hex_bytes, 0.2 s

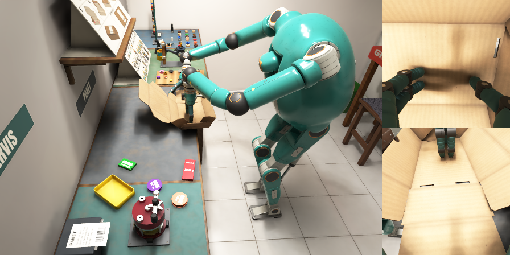R -15 824 1291, 7 60 -80, -100 1 -8, 126, tips 0 -102 126, 12 104 127, -12 100 130. L -3 819 1091, 0 100 1, 9 1 -100, 70, tips 0 45 146, 12 -42 147, -12 -42 147. Base. Camera 838, 0 63 77, 100 0 0

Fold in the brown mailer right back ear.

8008008008008008000008008008008008008008008008008008008008008008006F9800800800800800800800800800800800800
